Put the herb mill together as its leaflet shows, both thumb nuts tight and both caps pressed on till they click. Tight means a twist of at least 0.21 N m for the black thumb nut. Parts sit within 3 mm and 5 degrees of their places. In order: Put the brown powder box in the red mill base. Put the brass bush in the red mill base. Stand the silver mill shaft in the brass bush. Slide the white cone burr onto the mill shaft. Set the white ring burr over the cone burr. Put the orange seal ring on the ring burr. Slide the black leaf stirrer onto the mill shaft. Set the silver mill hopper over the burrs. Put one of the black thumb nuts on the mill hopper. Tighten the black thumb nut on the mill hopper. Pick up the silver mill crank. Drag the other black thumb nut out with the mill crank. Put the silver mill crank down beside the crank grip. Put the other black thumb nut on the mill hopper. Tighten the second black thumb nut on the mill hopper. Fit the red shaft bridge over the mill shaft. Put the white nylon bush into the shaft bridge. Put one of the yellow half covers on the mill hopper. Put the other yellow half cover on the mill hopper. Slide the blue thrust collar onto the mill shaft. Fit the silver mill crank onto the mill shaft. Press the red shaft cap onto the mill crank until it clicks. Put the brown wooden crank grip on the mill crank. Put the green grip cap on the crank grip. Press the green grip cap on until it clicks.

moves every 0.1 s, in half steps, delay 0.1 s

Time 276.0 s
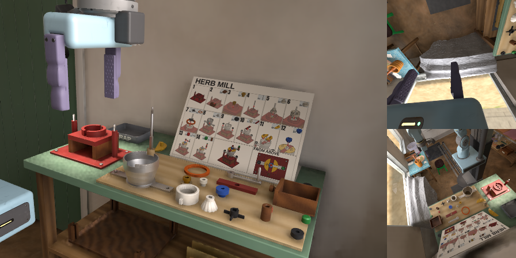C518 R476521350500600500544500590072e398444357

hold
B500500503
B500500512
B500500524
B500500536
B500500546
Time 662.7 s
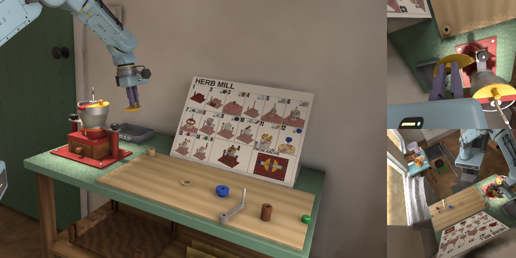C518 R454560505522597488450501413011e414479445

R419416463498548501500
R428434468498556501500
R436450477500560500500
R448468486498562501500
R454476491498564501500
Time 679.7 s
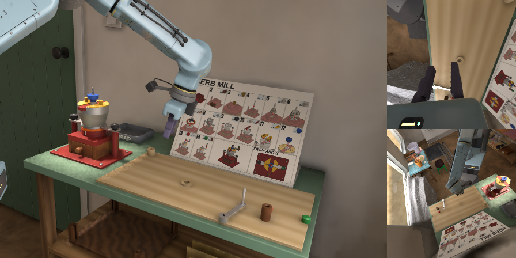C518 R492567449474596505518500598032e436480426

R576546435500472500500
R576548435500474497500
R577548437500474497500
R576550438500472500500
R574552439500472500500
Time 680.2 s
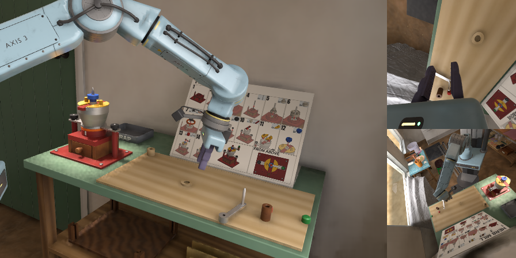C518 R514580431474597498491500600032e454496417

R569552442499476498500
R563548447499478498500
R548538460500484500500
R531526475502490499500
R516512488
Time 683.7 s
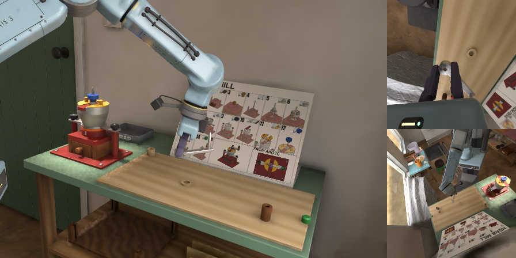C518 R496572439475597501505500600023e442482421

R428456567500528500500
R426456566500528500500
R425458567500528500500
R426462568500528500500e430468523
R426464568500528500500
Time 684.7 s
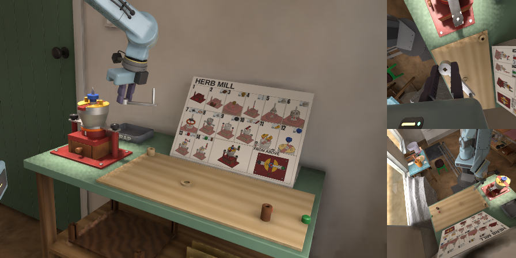C518 R455551477479597515558500582023e405463432

R424476570500530500500
R424478570500530500500
R428482567500528500500e438500517
R433486561500526500500
R450490546500520500500
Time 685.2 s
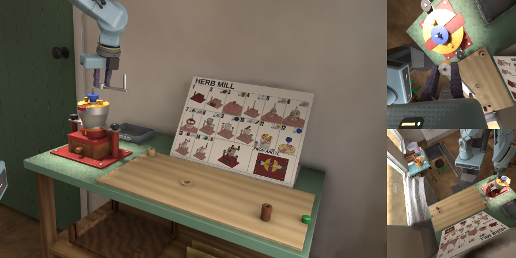C518 R434545496484597520578500562023e389461435

R469494529500512500500
R485498513501506502500
hold
hold
hold
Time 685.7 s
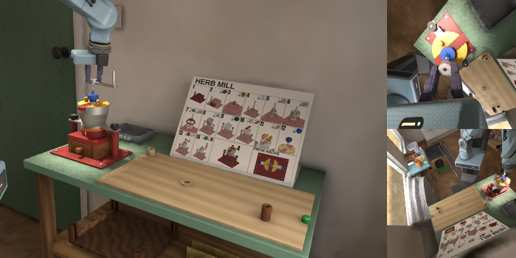C518 R428544501485597521583500555023e382462437

R495508511
R491516519
R492520513
R497516502
R500510500
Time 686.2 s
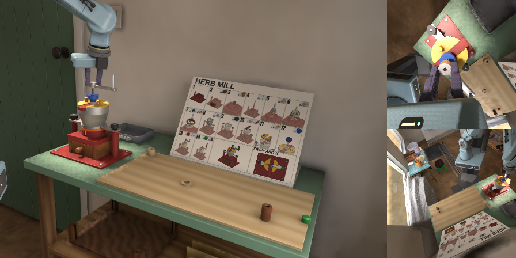C518 R426547504485597521583501555023e382463439

hold
hold
hold
R500508500
R500514500
R500518500
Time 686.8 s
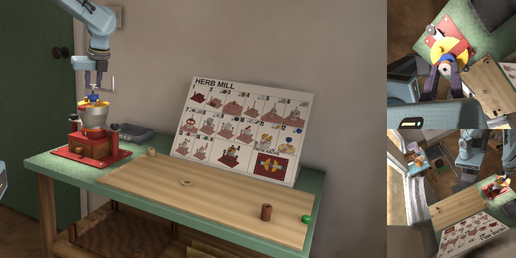C518 R426549504485597521583501555023e382464440

R502516499
R502516499
R500514500
hold
hold
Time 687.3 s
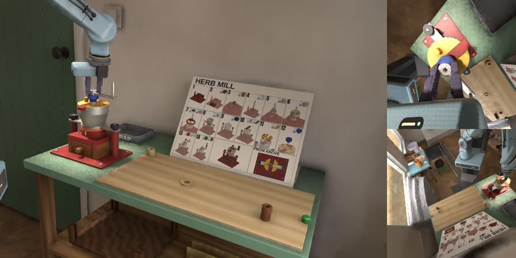C518 R426553504485596522583501555023e383465442

hold
hold
R502502499500500500515
R500502500500500500507
hold
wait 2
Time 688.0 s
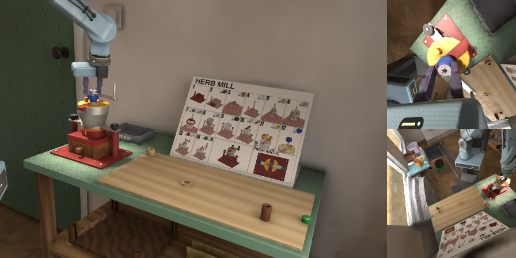C518 R426554504485597521583501555030e383465442

hold
R503498500
R507494503
R506478501
R502460496500502500500
R501446474500508500500
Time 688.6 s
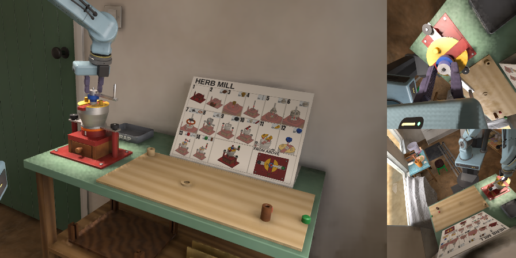C518 R427552504485597521583501555030e383465441

R510448449500514500500
R532468428501522502500
R555490419501526502500
R571508421501528502500
R579518428503530500500e526498491
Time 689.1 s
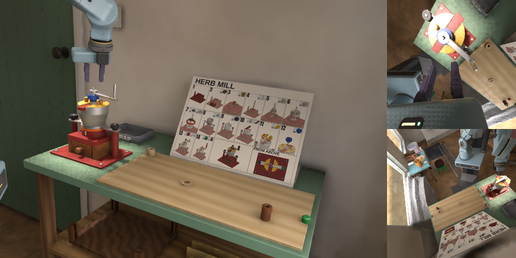C518 R434542489488596524591501542030e384457430

R584524435502530499500
R583528437500528500496
R587528439500528500500
R588530441502528499500
R588532441503526500500
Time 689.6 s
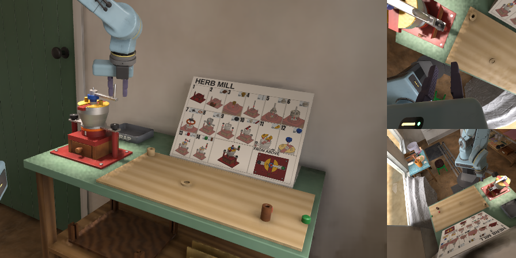C518 R457548471495596528599501515026e394458430

R588532441503526500500
R589530443502528499500
R588530444502528499500
R589532443502528499500
R589532443502526499500
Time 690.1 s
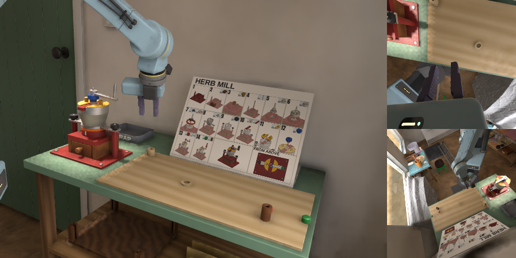C518 R481557455503595530599501489026e410465431

R589534446502526499500
R590536447502526499500
R591536449502526499500
R591538452502526499500
R592540453500526497500e566564496
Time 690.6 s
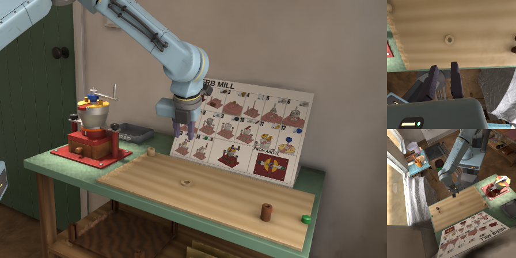C518 R506566440511595530594501465026e430478431

R592540456500524497500e565568495
R592542460502524499500
R595544461502524499500
R593546462500522497500
R591544466500522497500
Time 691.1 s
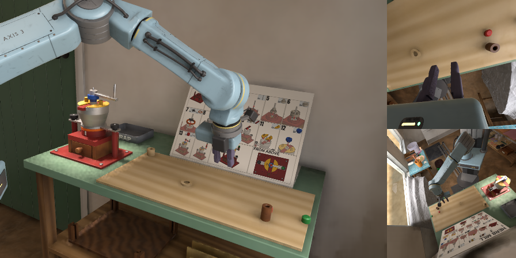C518 R532578428518595527583501444026e449497427

R589544470500522497500
R584544473500520497500
R562532480502514499500
R541520488502510499500
R519508496
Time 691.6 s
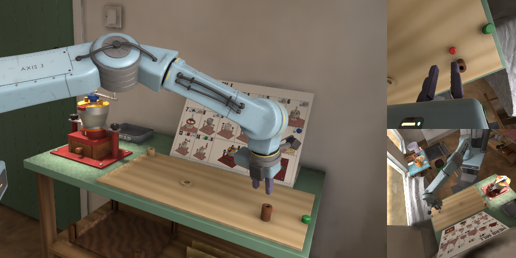C518 R554589419523594524571501429026e464519416

hold
R501500502
hold
R501504502
R506516505
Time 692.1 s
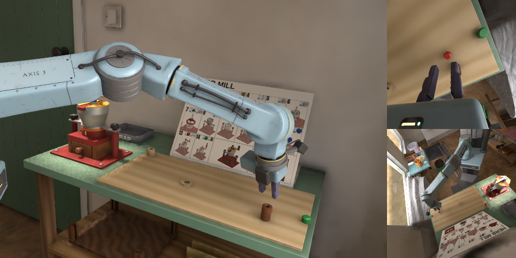C518 R557591419524594524569500428026e465522414

R510532510
R510544510
R507546507
R504536505
R500522503
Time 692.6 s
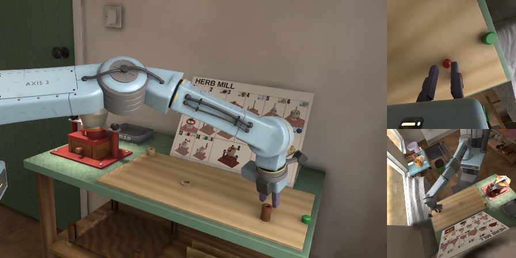C518 R559599421524594524569500428026e467530412

R498510504
hold
hold
R499498498499500498474
hold
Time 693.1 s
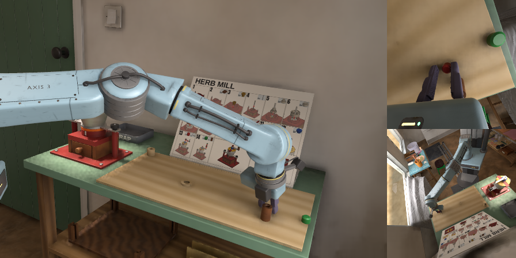C518 R558603421524594524569500428026e468532413

hold
hold
hold
hold
R500482500
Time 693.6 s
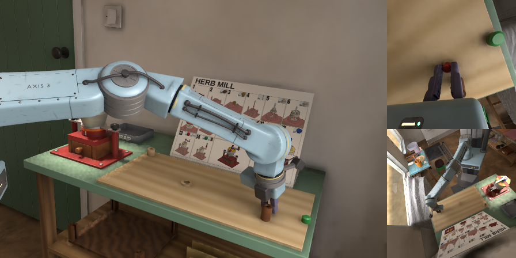C518 R558602421525594523569500428017e467531413

R494462502
R470448509500496500500
R442444519500490500500e459418552
R422444525500488500500
R411450527501488502500
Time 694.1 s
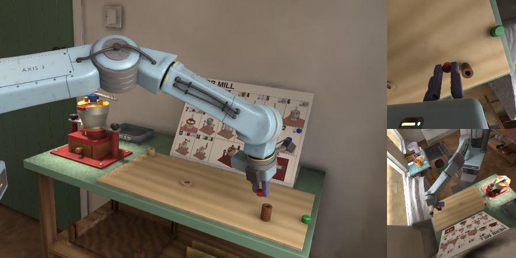C518 R550591424524594525573499431017e462519419

R408452530501486502500
R407454532500486503500
R407454535498486501500
R410456536498486501500
R410458536500484503500
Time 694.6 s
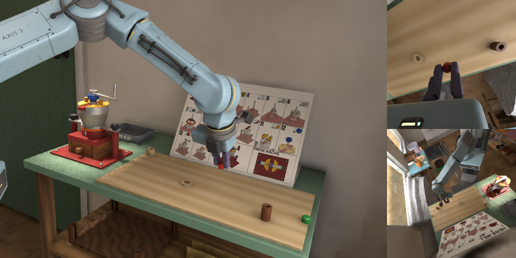C518 R525578432521594528581499441017e445494430

R409458538500484500500e427438518
R408458544500484500500
R410460546498484501500
R411462544498484501500
R411462547501484502500
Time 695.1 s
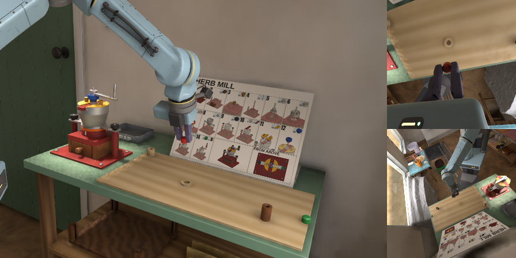C518 R500566443517594530589499454017e425477434

R410462550501484502500
R412464552500484500500
R413468553498484501500
R414468555498484501500
R417470555500482500500
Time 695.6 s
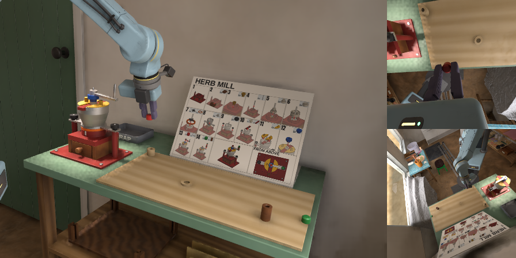C518 R476557457511594532595500468017e404464433

R415472557500482500500
R417472560500482500500
R417474563500482500500e442486498
R419478566500482500500
R420480570500482500500
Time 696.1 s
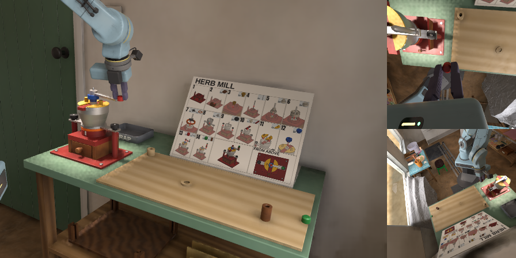C518 R453549474506594534599499484017e387458431

R423482571500482500500
R426484571500482500500
R428486572501482502500
R435490567501484502500
R453494551500486500500
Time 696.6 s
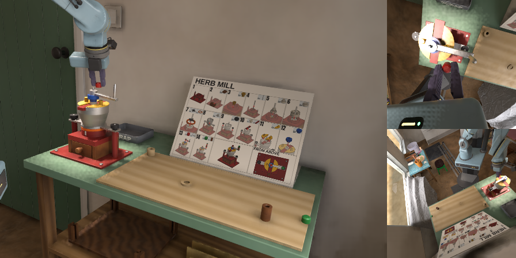C518 R432544493500594534600499501017e375457432

R470496534500492500500
R486498518500496500500
hold
hold
hold
R501508509
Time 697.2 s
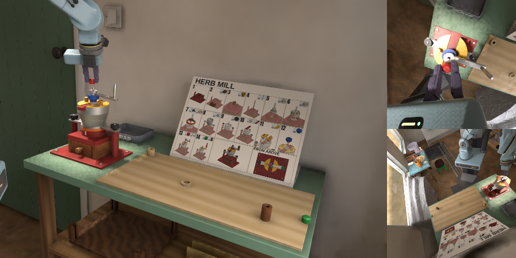C518 R427544500499594534600499507017e372459434

R503518518501500502500
R503520515
R502516503502500499500
R499510498
hold
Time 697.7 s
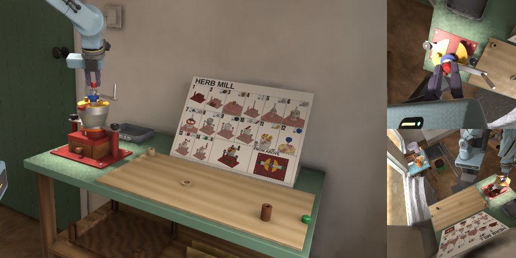C518 R427547502498594535600499507017e373461437

hold
hold
R500504500
R500510500
R500512500
R500510500
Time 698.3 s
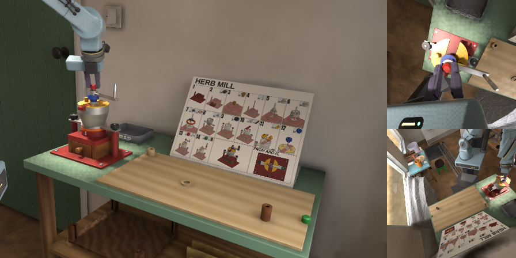C518 R427549502499594535600499507017e373461438

R500512500
R500516500
hold
hold
R501510502
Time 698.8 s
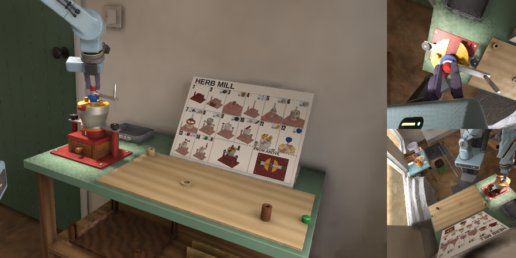C518 R427550502498593536600499507017e374462438

R500504500
R500500500
R500496500
R500494500
hold
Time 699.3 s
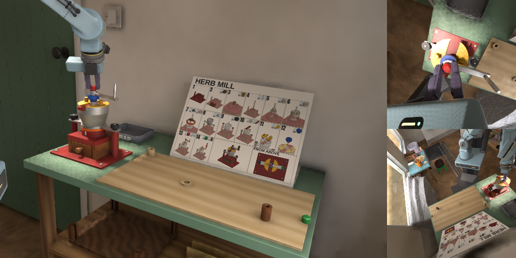C518 R427549502498594535600499507017e374462438

hold
hold
R498502501
R497504502
R496504501
hold
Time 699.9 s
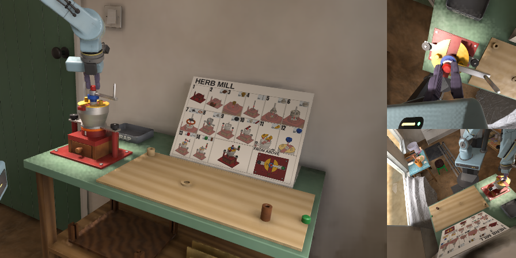C518 R426549503499594535600499507017e373462438

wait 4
R500502500
hold
hold
R498502501500500500515
R498502501500500500507
R500502500
hold
